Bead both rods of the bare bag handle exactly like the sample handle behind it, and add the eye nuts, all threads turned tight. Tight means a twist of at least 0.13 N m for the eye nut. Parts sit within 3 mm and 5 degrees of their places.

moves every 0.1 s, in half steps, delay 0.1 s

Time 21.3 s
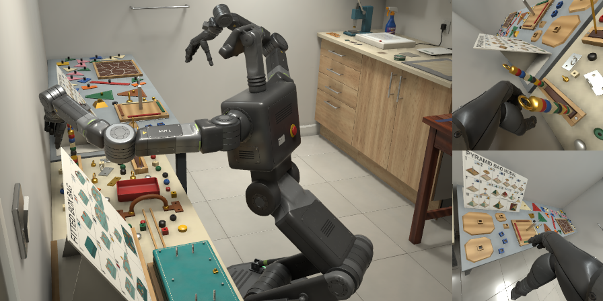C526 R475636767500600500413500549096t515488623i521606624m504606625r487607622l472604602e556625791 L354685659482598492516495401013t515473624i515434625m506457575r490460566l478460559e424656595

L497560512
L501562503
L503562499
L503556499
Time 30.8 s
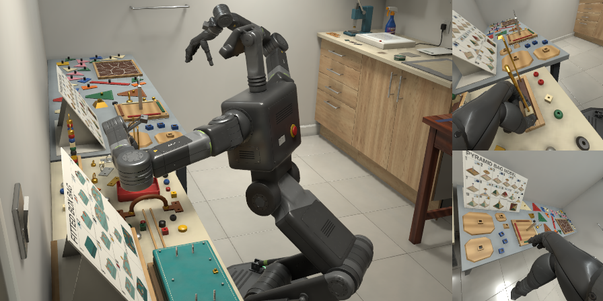C526 R475636767500600500413500549096t515488623i521606624m504606625r487607622l472604602e556625791 L424705669538592511534497406009t515470624i516437625m507456565r490458558l478459553e439666567

Lm500499503r500500503l501502503
Li500496500m500500504r500501504
Lm499501507r500500504l501502503
Lm499501506r500499503l500500502
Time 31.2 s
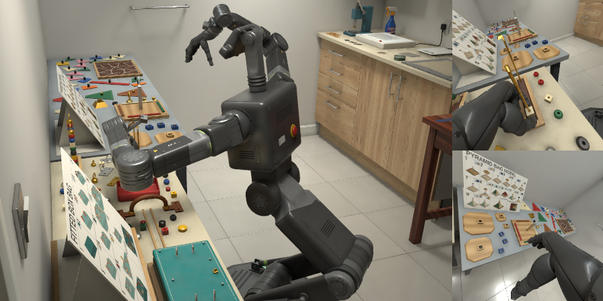C526 R475636767500600500413500549096t515488623i521606624m504606625r487607622l472604602e556625791 L424705669538592511534497406016t515475624i516432625m507456568r490459561l479461556e439666567

L503500499m500500502r500500502l500500502
Li499500500m500500502r500500502
L501502498m500500502l500500502
Lr500500502
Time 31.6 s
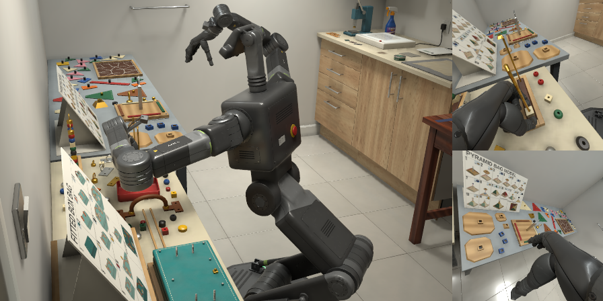C526 R475636767500600500413500549096t515488623i521606624m504606625r487607622l472604602e556625791 L424706669538592511534497406016t515475624i515431625m506457573r490458564l478462558e439666567

Lr500501501
L503498499r500501501
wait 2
L503478499t500506500i500494500
L503456499t500509500i500490500e498482499
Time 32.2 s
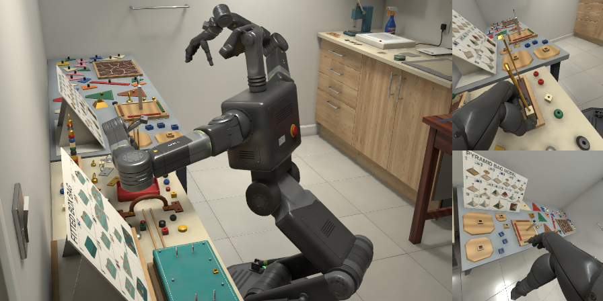C526 R475636767500600500413500549096t515488623i521606624m504606625r487607622l472604602e556625791 L424706669538592511534497406016t515475624i515431625m506457574r490459566l478461559e439666567

L502422501i500492500
L503402499t500504500i500497500
L500386500
L502382501
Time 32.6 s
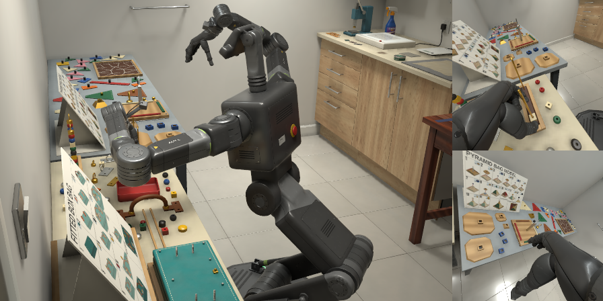C526 R475636767500600500413500549096t515488623i521606624m504606625r487607622l472604602e556625791 L423688669538592511534497406029t515484624i515422625m506456574r490459566l478461559e438661569

L502380501
L503388499e483462525
L503412499
L503434499
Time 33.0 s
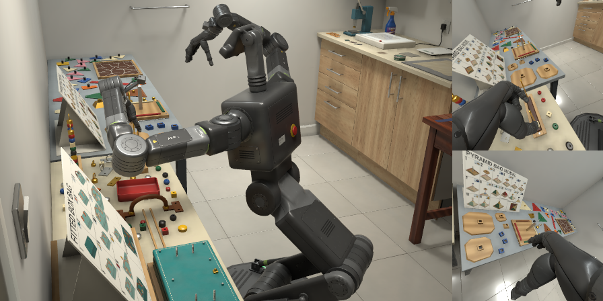C526 R475636767500600500413500549096t515488623i521606624m504606625r487607622l472604602e556624791 L423666669538592511534497406029t515484624i515422625m506456574r490459566l478461559e434654573

L503466499
hold
hold
L501498498
hold
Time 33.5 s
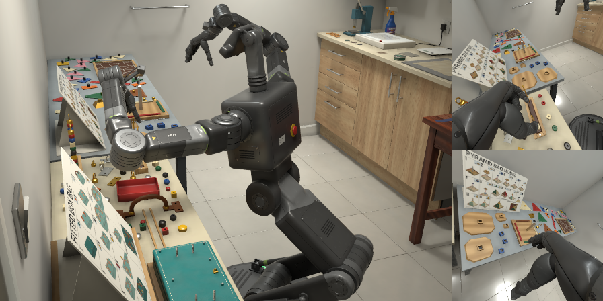C526 R475636767500600500413500549096t515488623i521606624m504606625r487607622l472604602e556625791 L424662669538592510534497406029t515484624i515422625m506456574r490459566l478461559e434653574

R504494498 L503494499
R504482498e492500502 L503484499e500500504
R505468499e487492502 L505468499502500501500e499494509
R505454499502500501500e486480501 L504454498e500484512
R506446497e488470497 L504446498e501474514
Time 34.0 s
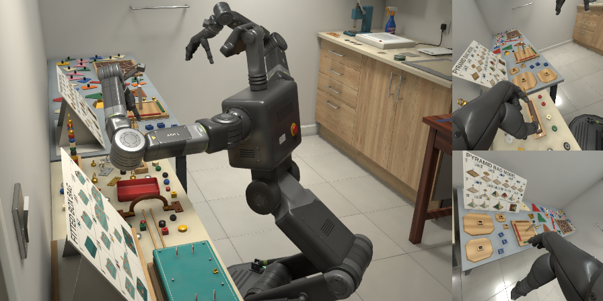C526 R476631767500600500413500549096t515488623i521606624m504606625r487607622l472604602e554623791 L424658668538592511534498406029t515484624i515422625m506456574r490459566l478461559e433651576

R504442498e489464496 L503442499e501468514
R503450499e494464494 L503448499e503466511
R500458500e498466496 L502458501e504468509
R500456500e498464496 L502456501e505466507
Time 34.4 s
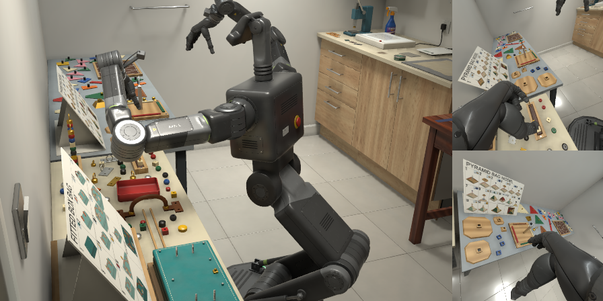C526 R476622766500600501413499549096t515488623i521606624m504606625r487607622l472604602e553617790 L424648668538592511534498406029t515484624i515422625m506456574r490459566l478461559e434646578

R500452500e499462495 L502452501e505464507
R503458499e500464496 L501458498e506466506
R503458499e500464496 L501458498e505466507
R501458498e500462496 L502458501e505464507
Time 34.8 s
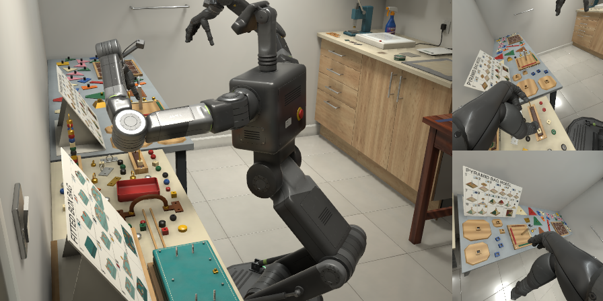C526 R476613767500600500413500549096t515488623i521606624m504606625r487607622l472604602e553608789 L424639668538592511534497406029t515484624i515422625m506456574r490459566l478461559e435638580

R500458500e499464497 L502458501e505466507
R500456500e499462497 L500456500e505464507
R502452501e498460496 L501452498e504462509
R500454500e497462498 L500452500e503464511
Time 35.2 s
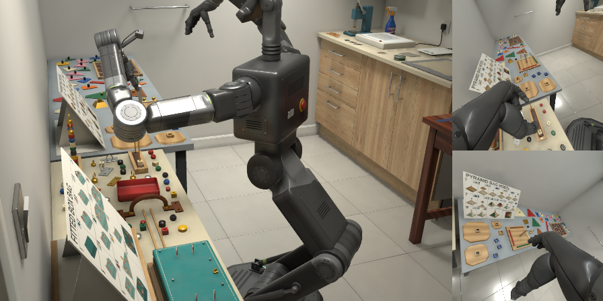C526 R476604767500600501413499549096t515488623i521606624m504606625r487607622l472604602e552600788 L424630669538592511534498406029t515484624i515422625m506456574r490459566l478461559e436630581

R500456500e497464498 L502456501e503468511
R500464500498500499500e498466499 L502464501e504470509
R500476500e497478501 L500476500e503482506
Re497492501 L501488498e500496507
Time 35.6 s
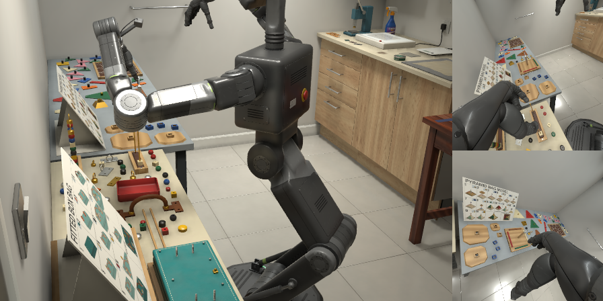C526 R475596767500600500413500549096t515488623i521606624m504606625r487607622l472604602e551593788 L424623669538592511534498406029t515484624i515422625m506456574r490459566l478461559e436625583

hold
hold
hold
hold
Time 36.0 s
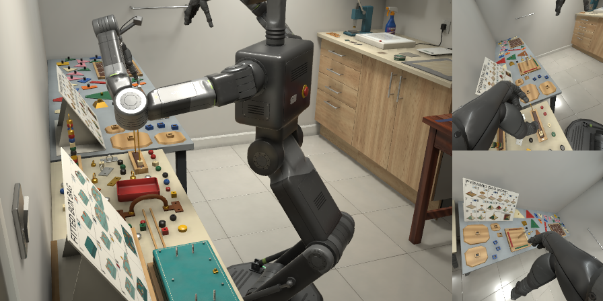C526 R475596767500600500413500549096t515488623i521606624m504606625r487607622l472604602e551594788 L423622669538592511534497406029t515484624i515422625m506456574r490459566l478461559e436625584

hold
B500500502
B499502507
B498504515
B497506524
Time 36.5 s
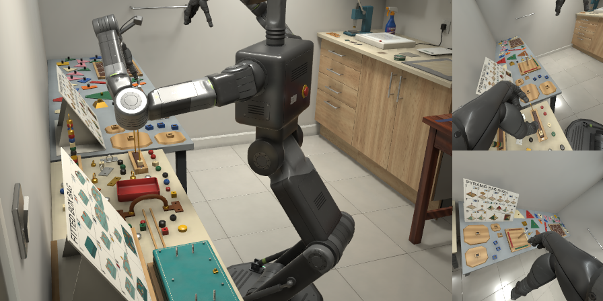C526 R474596766500600500412500548096t515488623i521606624m504606625r487607622l472604602e550593788 L423622668538592511535497406029t515484624i515422625m506456574r490459566l478461559e437625583

B496507533
B494509541
B493511548
R504496498 B492513554
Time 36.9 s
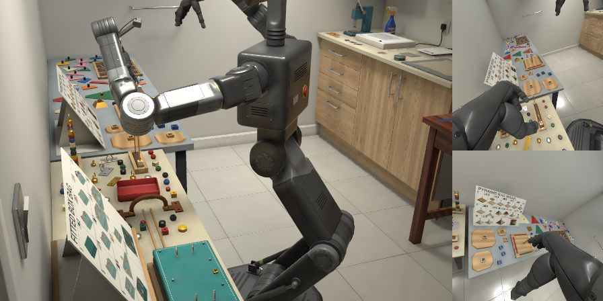C526 R465596757500600500408500540096t515488623i521606624m504606625r487607622l472604602e539593785 L423622654536592514543497410029t515484624i515422625m506456574r490459566l478461559e444625570

B492515561
B491516567
B490517573
B489517576
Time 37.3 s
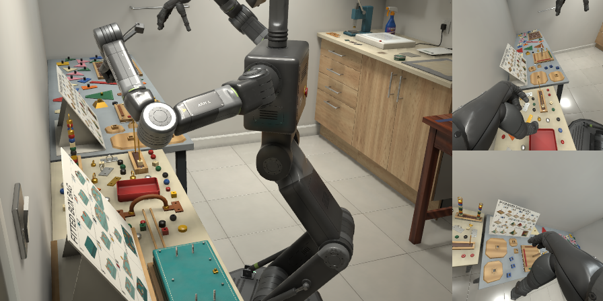C526 R448596732500600500402500522096t515488623i521606624m504606625r487607622l472604602e512593772 L427622623533592521560498420029t515484624i515422625m506456574r490459566l478461559e467625542

B488518581
B487519584
B487520587
B487520588
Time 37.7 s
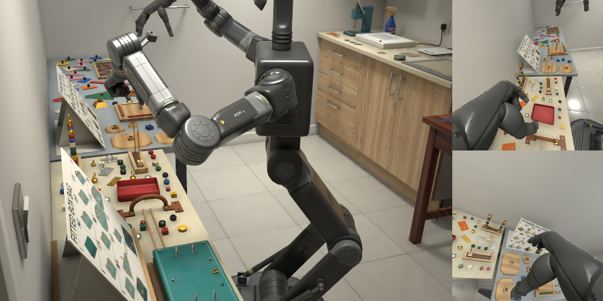C526 R437596704501600500400501502096t515488623i521606624m504606625r487607622l472604602e494593759 L438622593528592528574498433029t515484624i515422625m506456574r490459566l478461559e489625524

B487520589
B488520588
B488520586
B488519583
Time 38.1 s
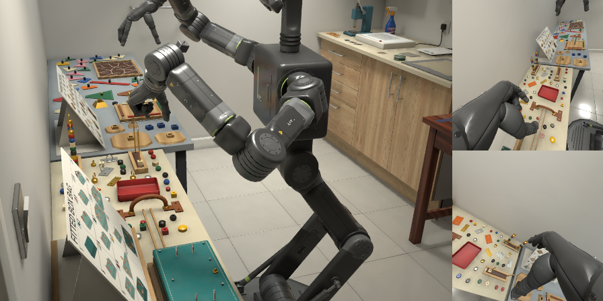C526 R430596666500600500403500476096t515488623i521606624m504606625r487607622l472604602e471593733 L459622559520592534589498454029t515484624i515422625m506456574r490459566l478461559e527625505

B488519582
B489518578
B489517574
B490515569
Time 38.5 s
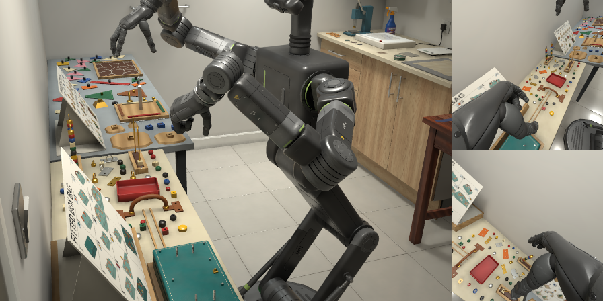C526 R433596631500600500411500455096t515488623i521606624m504606625r487607622l472604602e457593706 L486622533511592538597498476029t515484624i515422625m506456574r490459566l478461559e564625497

B491514562
B493513555
B493512548
B494509541
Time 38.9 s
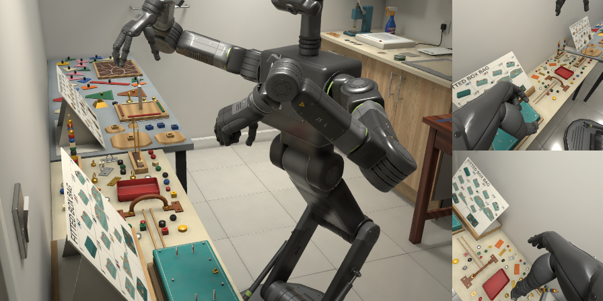C526 R442595602500600500422500438096t515488623i521606624m504606625r487607622l472604602e450593678 L513622517504592539600498496029t515484624i515422625m506456574r490459566l478461559e599625497

B495508534
B497506526
B498504517
B499502508
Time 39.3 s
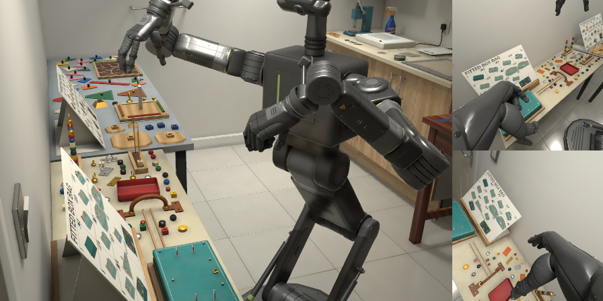C526 R447595590500600500427500431096t515488623i521606624m504606625r487607622l472604602e449593669 L526622512500592539600498505029t515484624i515422625m506456574r490459566l478461559e610625499

hold
hold
hold
L501498503
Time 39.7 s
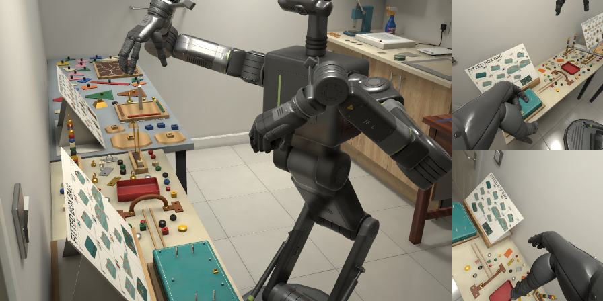C526 R448596588500600500428500430096t515488623i521606624m504606625r487607622l472604602e449593667 L527622511500592539600498506029t515484624i515422625m506456574r490459566l478461559e613625499

hold
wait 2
Ri499500500m500490500r500497501
Ri497500500m500466493r500476499l501488505
Ri495500500m501445471r501442481l505457504
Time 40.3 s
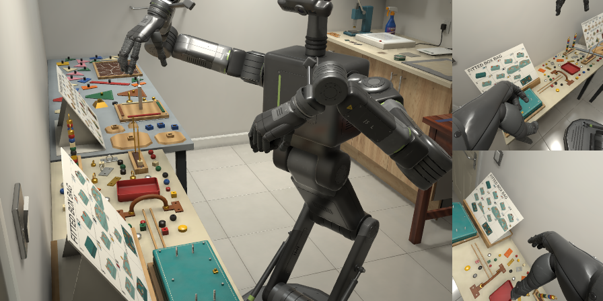C526 R448596588500600500428500430096t515488623i521606624m504600625r487604622l472604602e449593667 L527622511500592539600498506029t515484624i515422625m506456574r490459566l478461559e612625499

Ri495500500m502451457r502440455l507437480
Rm502474462r503463450l505450456
Rm501492480l503478458
Rm501497492
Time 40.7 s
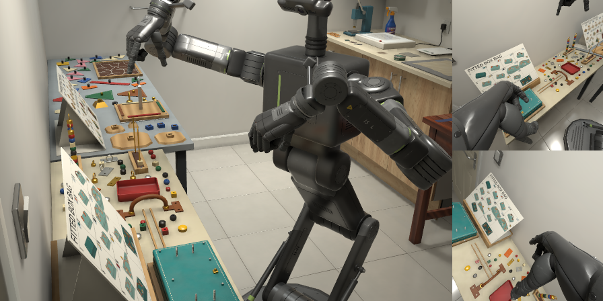C526 R448596588500600500428500430072t515488623i515605624m506544582r490540575l478537575e449593667 L527622511500592539600498506029t515484624i515422625m506456574r490459566l478461559e612625499

Rm500499494l500502493
Rm500500496r500500498l500501496
Rr500500498l500501497
Rr500500497
hold
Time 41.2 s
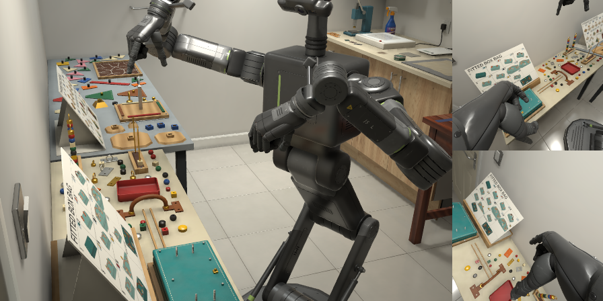C526 R448596588500600500428500430071t515488623i515605624m506543574r490540567l479539560e449593667 L527622511500592539600498506029t515484624i515422625m506456574r490459566l478461559e612625499

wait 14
R505500499498498499500
R510502494498494496500
R518504489498490492500
R523506483495488488500
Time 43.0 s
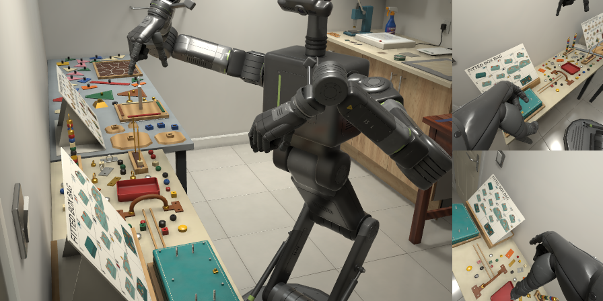C526 R449596587503600499431501428071t515488623i515605624m506543574r490540567l479539560e449594667 L527622511500592539600498506029t515484624i515422625m506456574r490459566l478461559e612625499

R529510478494484487500
R537512473491480483500e493524484
R545512470490478478500e492530482
R552510470487476474500e493530480
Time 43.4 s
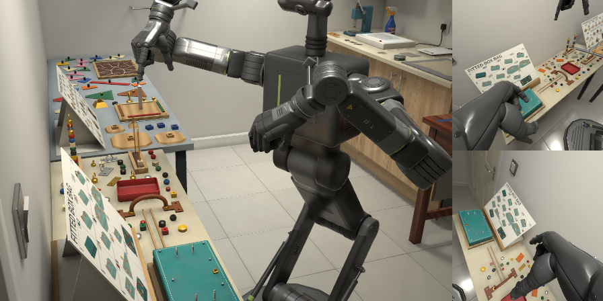C526 R455598582512599496439504421071t515488623i515605624m506543574r490540567l479539560e448596665 L527622511500592539600498506029t515484624i515422625m506456574r490459566l478461559e612625499

R559508469485472470500e494532483
R565502468482470467500e493540480
R567498472480468463500e494544478
R571492474478468458500e496550479
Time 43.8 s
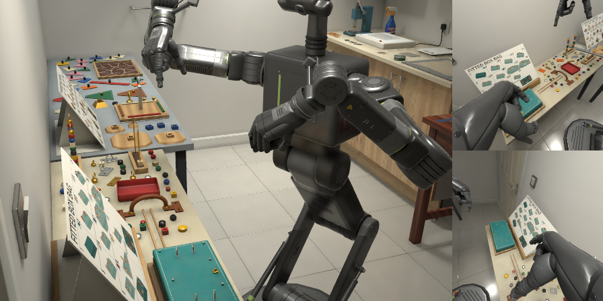C526 R468600576534594490457506410071t515488623i515605624m506543574r490540567l479539560e447603661 L527622511500592539600498506029t515484624i515422625m506456574r490459566l478461559e613625499

R572484479477468452500e496558479
R572472484473468447500e499560478
R565466491470470444500e501568478
R557450501467470437500
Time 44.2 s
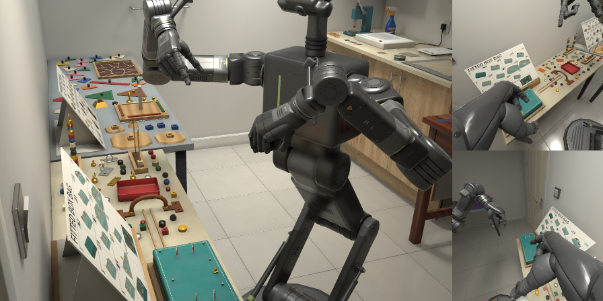C526 R485594571568572486481499402071t515488623i515605624m506543574r490540567l479539560e446617656 L527622511500592539600498506029t515484624i515422625m506456574r490459566l478461559e612625499

R542442511468474431500
R525428521469476422500
R502414533469480413500
R474406545472484401500e520586509
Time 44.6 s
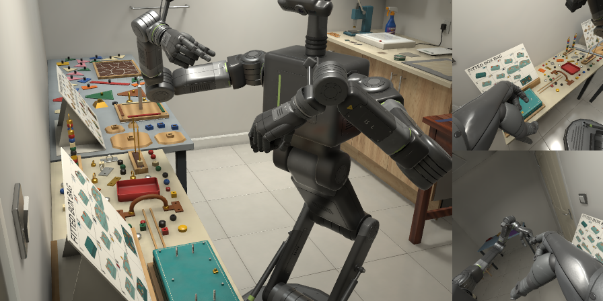C526 R491582573594534489493486401071t515488623i515605624m506543574r490540567l479539560e447628654 L527622511500592539600498506029t515484624i515422625m506456574r490459566l478461559e613625499

R445402556481488392500e520578525
R419408564491488387500e520568537
R399418567502484384500e521558544
R381432563509478380500e520546553
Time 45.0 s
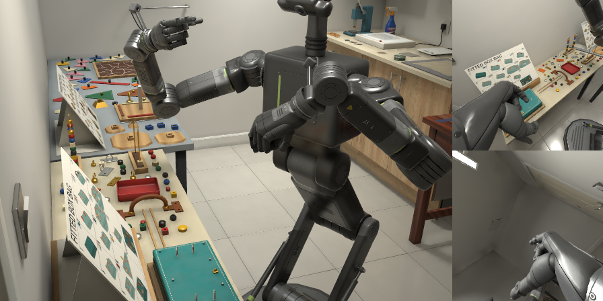C526 R479561584592461496488481402071t515488623i515605624m506543574r490540567l479539560e451643658 L527622511500592539600498506029t515484624i515422625m506456574r490459566l478461559e613625499

R370450554516472380500e518534557
R362474543522466379500e518526561
R362500531524462378500e519518564
R366528515525458376500e519510564
